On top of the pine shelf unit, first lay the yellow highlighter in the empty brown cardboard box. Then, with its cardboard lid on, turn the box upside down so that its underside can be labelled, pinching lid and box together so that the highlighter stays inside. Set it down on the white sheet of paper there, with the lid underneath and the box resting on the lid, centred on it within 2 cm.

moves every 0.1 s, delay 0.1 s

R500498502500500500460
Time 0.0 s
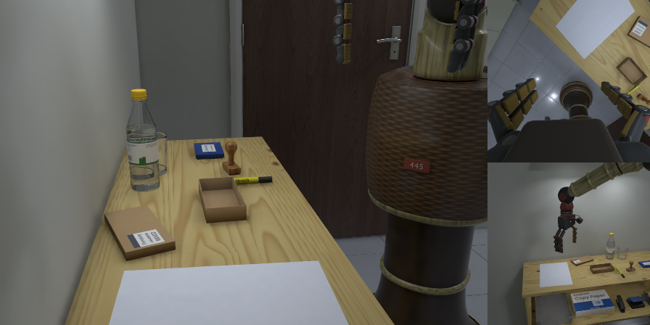C518 R547514399500600500420500560132e595403483

R497501506500501500460
R494504513500503500460
R488510525500505500500
R483514536500507500460
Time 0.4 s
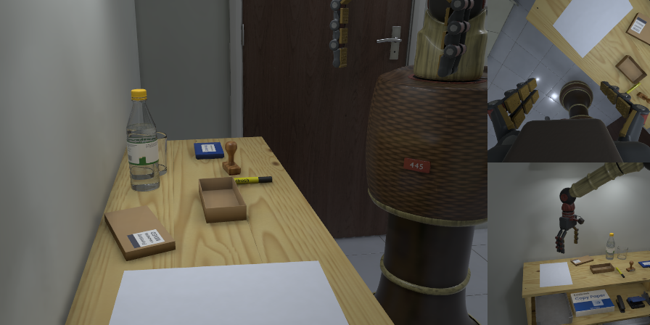C518 R546516402500600500422500562127e594403484

R479517544499509500460
R477519547500510500460
R476520548500510500460
R477521547500510500460
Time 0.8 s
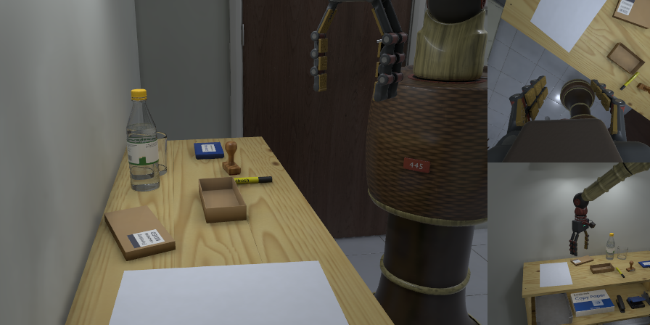C518 R537524420500600500431500572092e591400491

R477521547500510500460
R477520548501510501466
R477520548501509501500
R477520547501509500500
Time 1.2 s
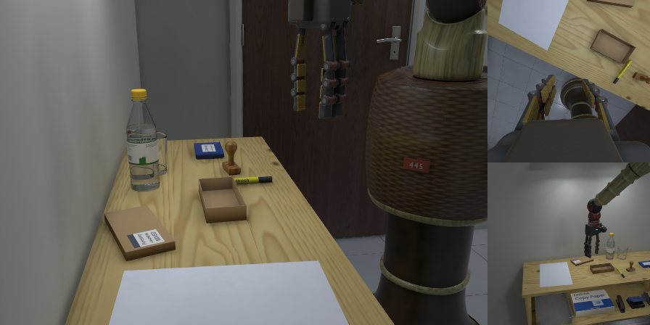C518 R527534439500600499442500582056e586400498

R477520547500510500500
R477521547501510501500
R477520547501510501500
R477520547501510501500
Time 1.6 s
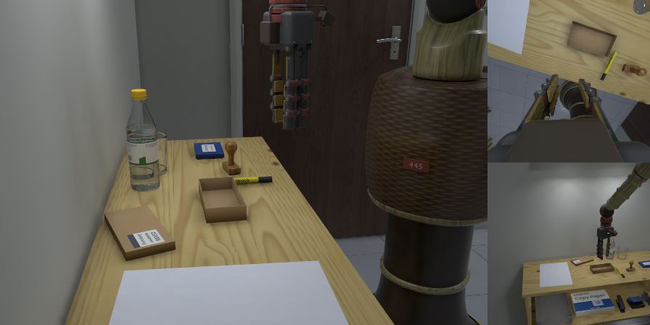C518 R517543459500600500454500589045e579402504

R478521547500510500500
R478521547500510500500
R477521546501510501500
R478523545501510501500
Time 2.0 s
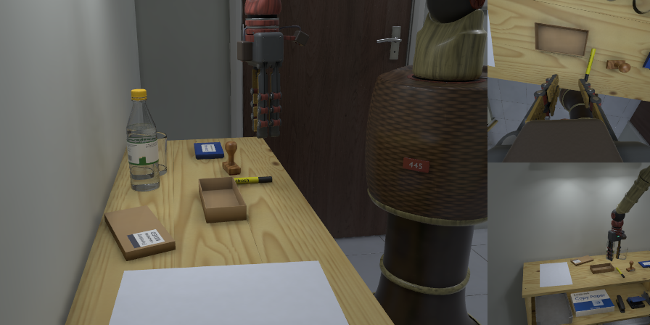C518 R508551476501600499466501594044e571406511

R482526538501508501500
R487530529501506501500
R492532518501504501500
R496533510
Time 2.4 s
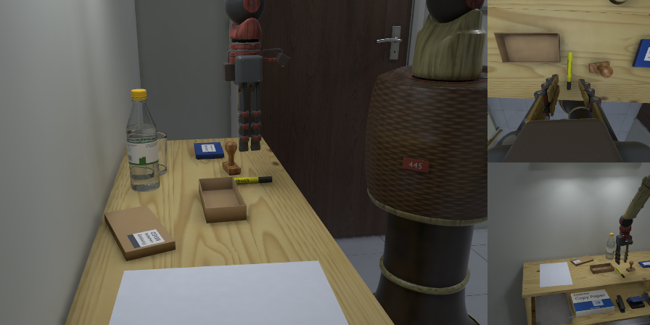C518 R500563492501600500478501598045e561412516

R499530504
R501524501500500501500
R501514500
hold
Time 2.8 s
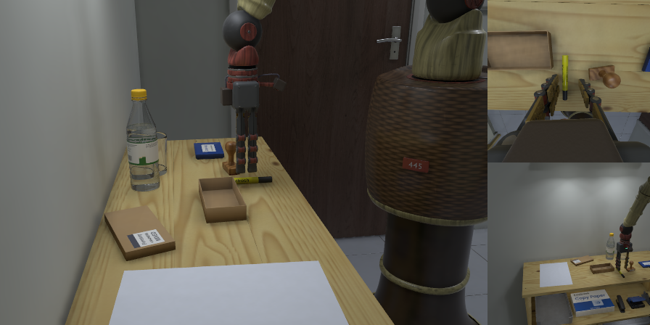C518 R499577495500600500480500598045e554420515

hold
hold
hold
R501499500
hold
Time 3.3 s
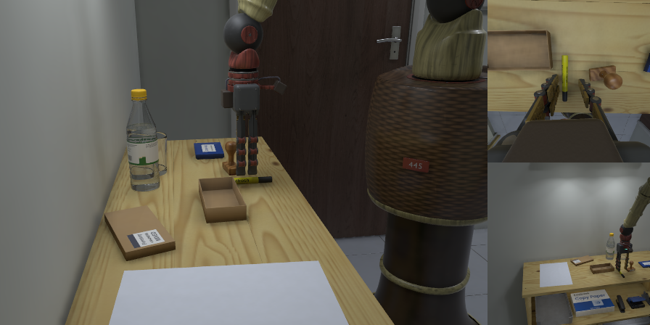C518 R499578495500600500480500598045e553421515

hold
R502497500
hold
hold
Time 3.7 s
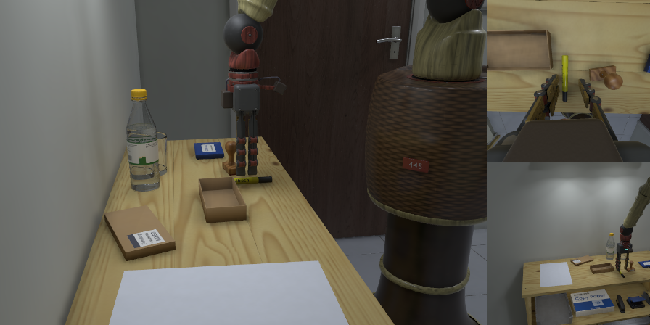C518 R499578495500600500480500598045e553421515

R502498501
hold
R502499500500501500500
R504505498500503500500
R506511497500505500500
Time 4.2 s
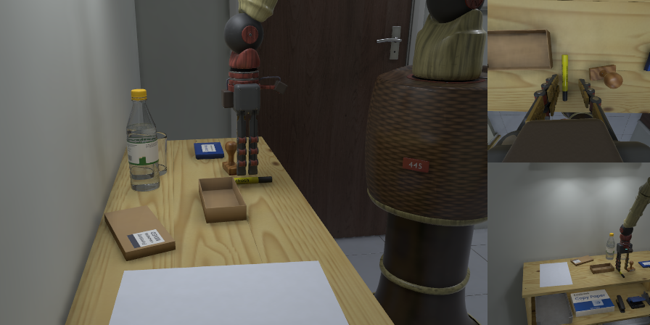C518 R499578495500600500481500598044e553421515

R506513498500504500500
R504511499500503500467
R502506499
hold
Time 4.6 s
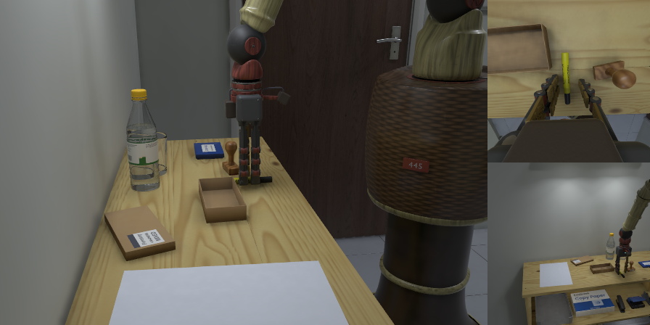C518 R501584494500600500486500599045e552424513

hold
hold
hold
hold
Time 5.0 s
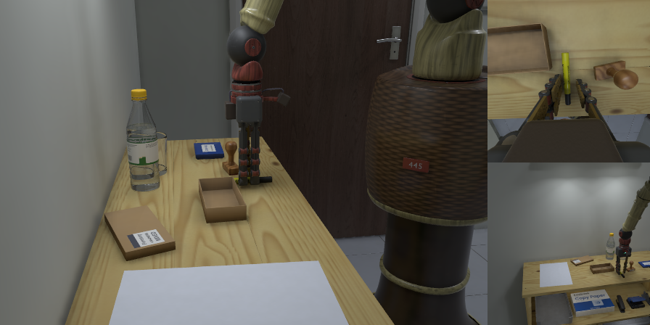C518 R500584494500600500486500599029e551425513

hold
hold
R501498501500500500495
R501496501
R501489500
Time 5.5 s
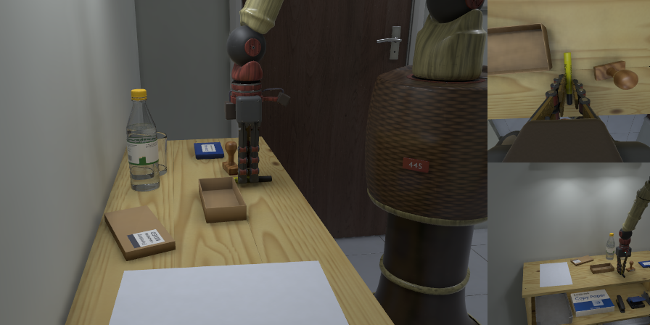C518 R500584494500600500486500599015e551425513

R501479499500499500500
R500468498500496500500
R499464496500492500500
R497470492500486500500
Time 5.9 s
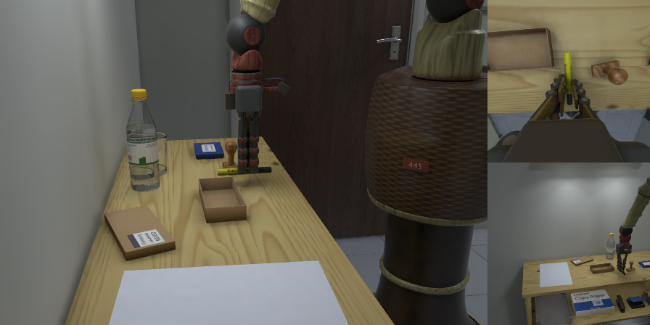C518 R500576494500600500484500599014e555420514

R495481488500481500500
R493491485500476500500
R492494484500473500500
R493496484500472500500
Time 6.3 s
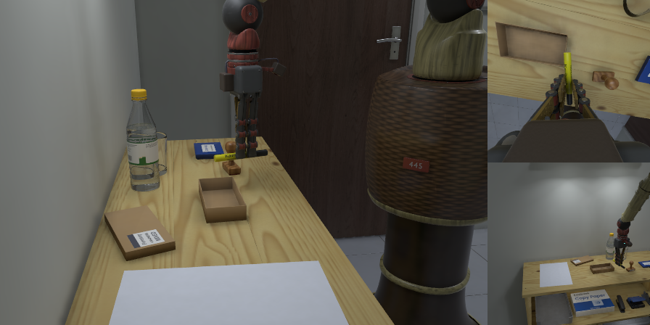C518 R498568490500600500463500593014e558416513

R493496484500473500500
R493497484499473500500
R493497484499472501500
R493497484499472501500
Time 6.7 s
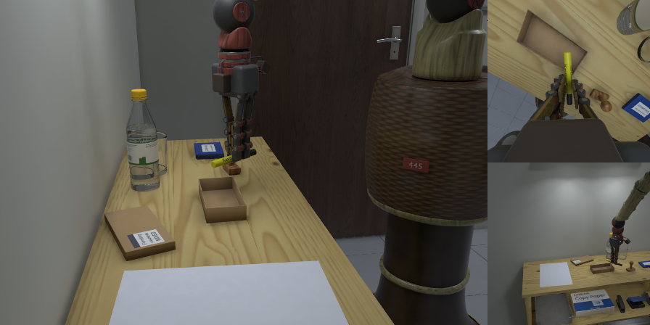C518 R494567482501600500426500567014e556418510

R492496483500472501500
R492497483500472500500
R493498484500473500500
R493498484499473500500
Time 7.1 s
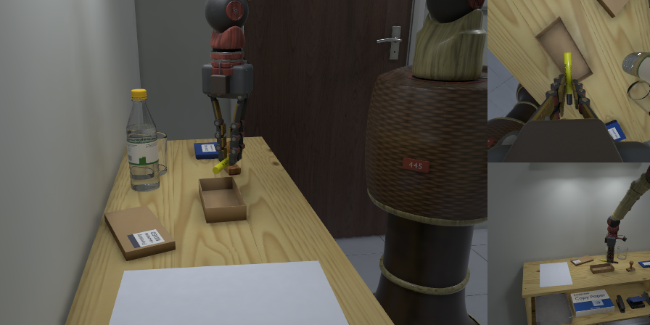C518 R490566475500600500405500532014e555420506

R493497485499474501500
R494496487500478501500
R496497490500483501500
R498498493500488500500
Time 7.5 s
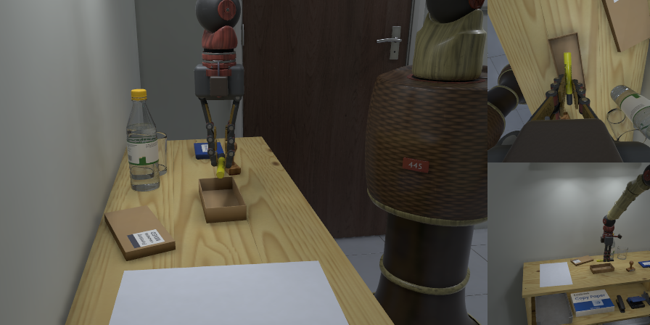C518 R487566469500600500400500499014e554422503

R499498496500492500500
hold
hold
hold
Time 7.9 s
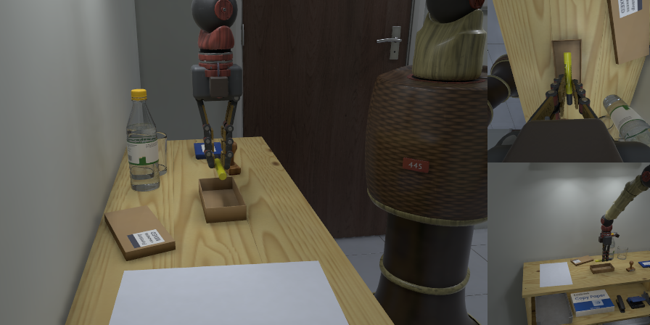C518 R486566466500600500402500483014e553423502

hold
hold
R501507498
R501516497
R502526496
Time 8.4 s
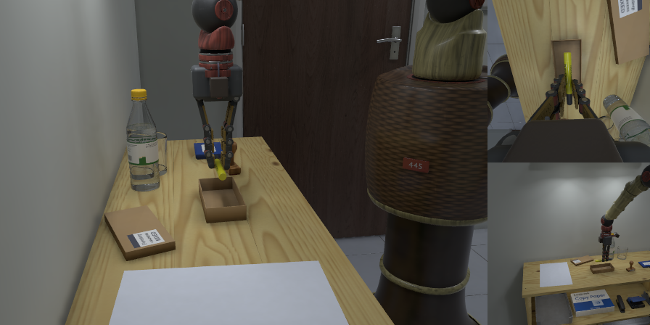C518 R486567466500600500401500483014e553424501

R501529495
R502525496499501500500
R502517498
R501510500
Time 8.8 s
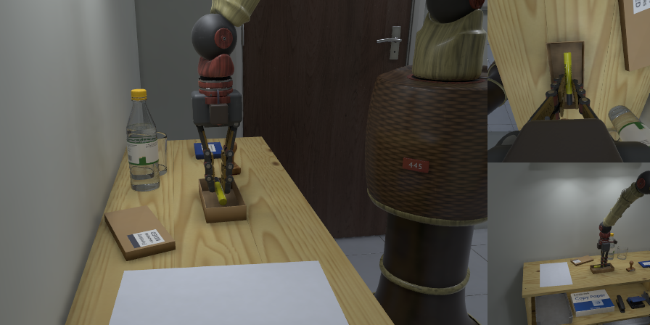C518 R486578464500600501401500483014e549432498

R501508501500500501511
R501505500
hold
hold
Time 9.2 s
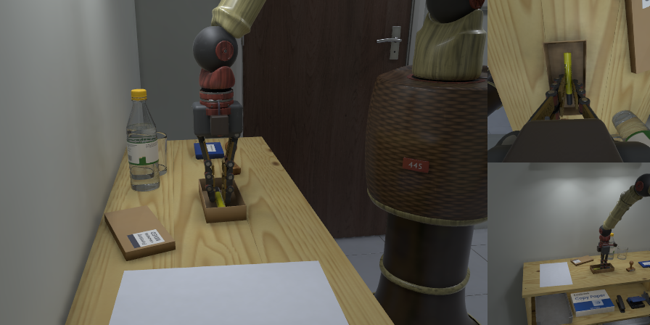C518 R486583464500600500401500484014e547435497

hold
hold
hold
hold
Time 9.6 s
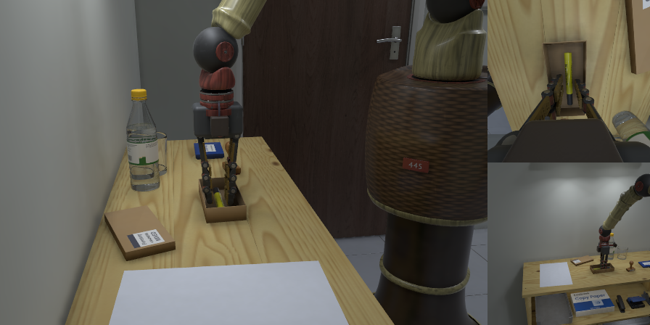C518 R486583464500600500401500484026e547435497

hold
hold
R501497500
hold
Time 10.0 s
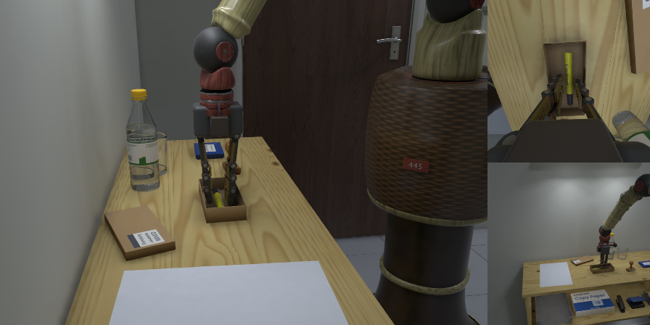C518 R486583464500600500401500484026e547435497

hold
hold
R501490501
R501479500500500500540
R499465498500499500540
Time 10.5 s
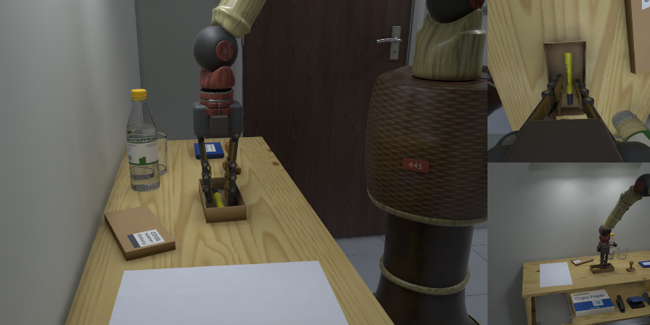C518 R486582464500600500401500484026e548434498

R495459495500498500540
R482467484500495500540
R469484472500492499540
R461497464501491499540
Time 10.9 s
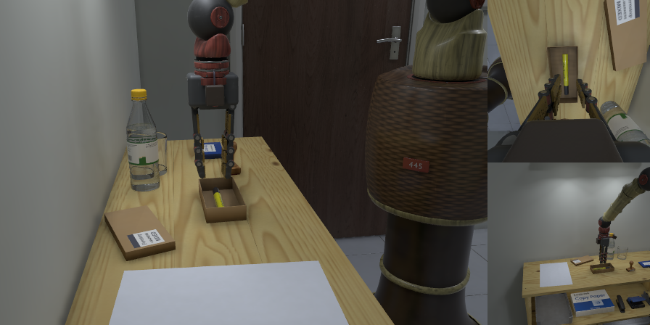C518 R484569462499600499402499482034e551428499

R459501463500490500540
R461501464500490501540
R462500466499490501500
R465503468499490501500
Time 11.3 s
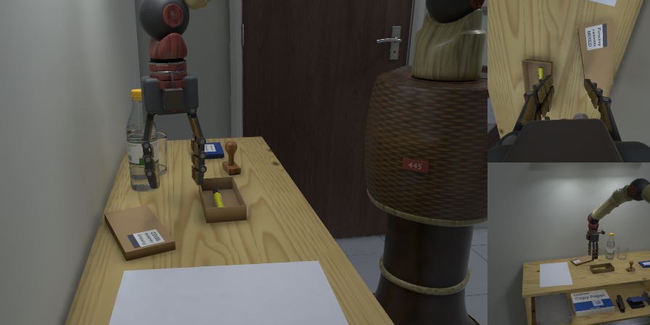C518 R467568448501600500405501468069e542442491

R468508472499491501500
R478516480499494501500
R488521488499497502500
R496521495
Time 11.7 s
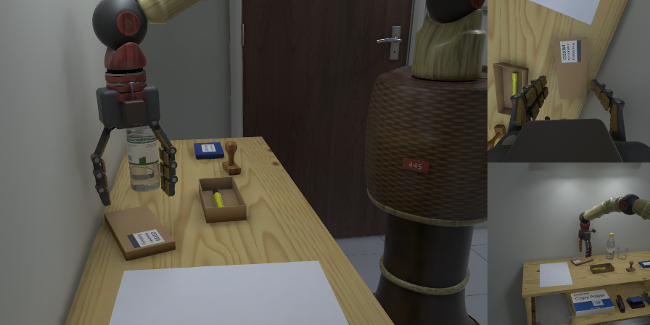C518 R451572434502600501410502455095e535463485

R500516498
R502509500
hold
hold
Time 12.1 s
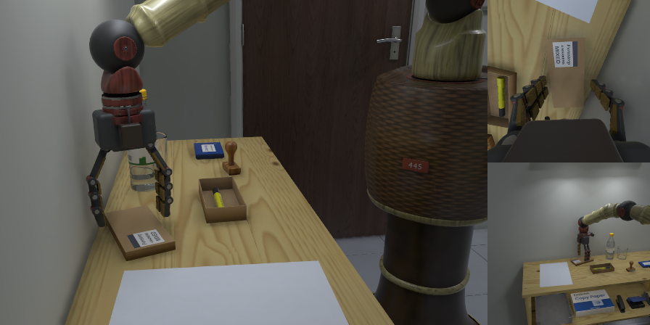C518 R450579433500600500411500455096e534469483

hold
hold
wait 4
R503502501
R503507501
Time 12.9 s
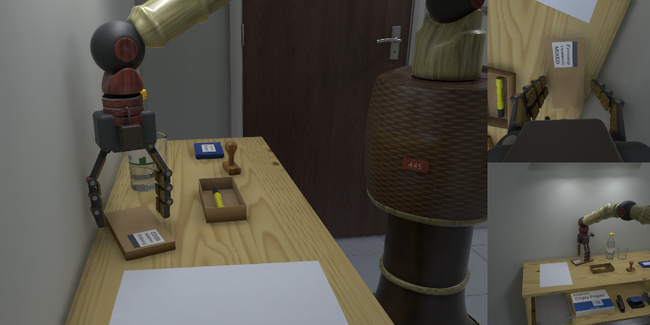C518 R450580432500600500411500455095e534469484

R503509501
R502507500
R502503500500500500500
hold
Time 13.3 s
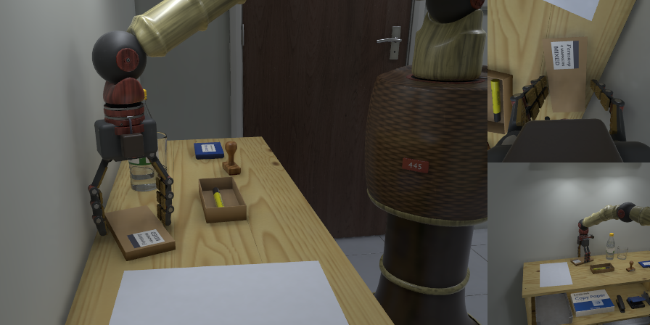C518 R450584432500600500411500455095e533471483

R502498501
R502498501500500500482
R502498501
hold
hold
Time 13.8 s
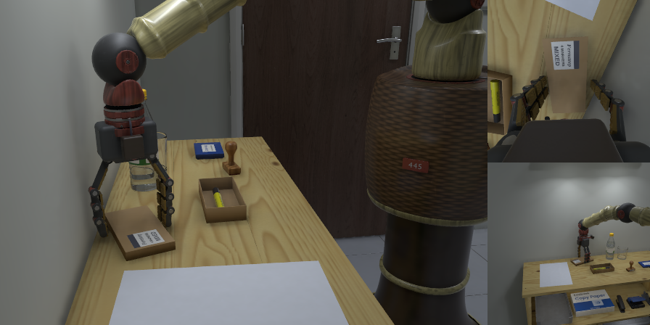C518 R450584433500600500411500455095e533472483

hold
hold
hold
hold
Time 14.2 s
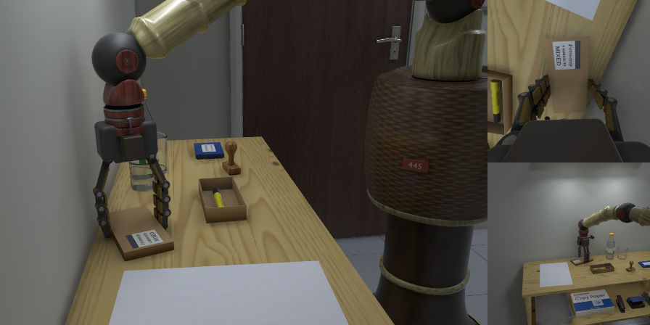C518 R451584433500600500411500455081e533472483

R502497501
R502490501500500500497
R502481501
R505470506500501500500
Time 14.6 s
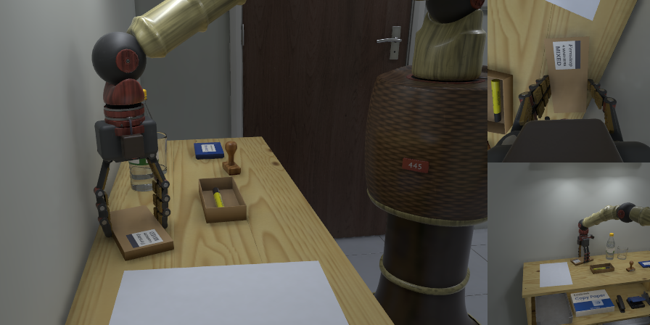C518 R451583433500600500411500455080e533471483

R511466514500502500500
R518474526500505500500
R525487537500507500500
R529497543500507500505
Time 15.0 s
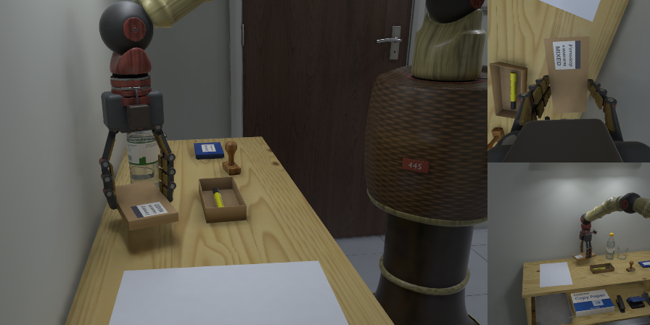C518 R454572438500600500409500458081e536456487

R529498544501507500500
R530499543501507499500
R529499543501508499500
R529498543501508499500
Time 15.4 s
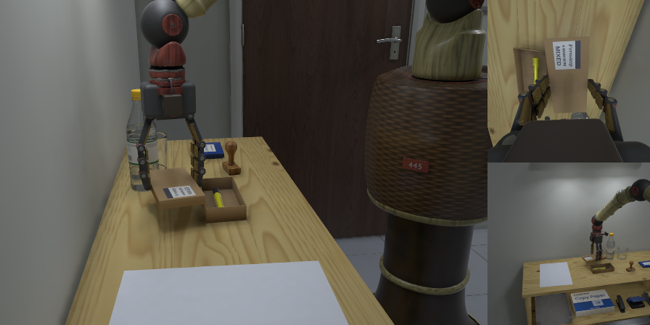C518 R464572454499600500406499467081e542440496

R529498543501507499500
R528498541500507499500
R525499537500506500500
R518498527501505500507
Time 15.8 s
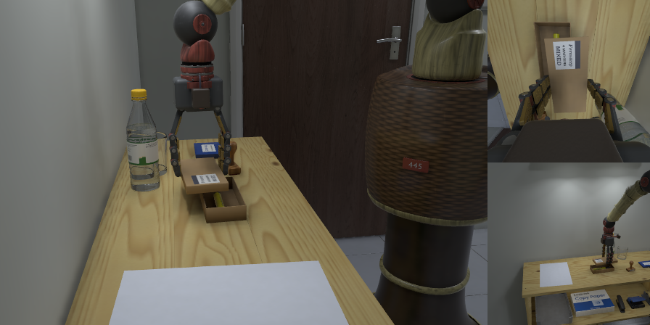C518 R478572474500600499402500479079e547429505

R512498518
R506499508501501499500
R503499502
hold
